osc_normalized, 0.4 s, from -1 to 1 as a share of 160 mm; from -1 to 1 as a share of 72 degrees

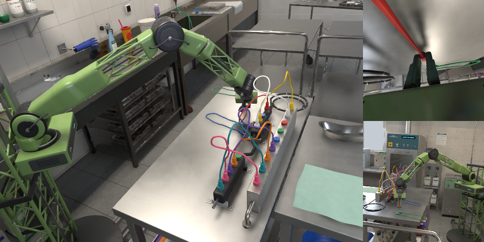R 1110 98 7, 27 49 -83, -87 49 0, 13. Base. Camera 510 -1183 829, 14 84 -53, 96 -24 -12

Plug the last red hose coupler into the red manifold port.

[-0.005, -0.012, 0.055, 0.000, 0.000, 0.000, 0.99, 0.000, 0.000, 0.000]
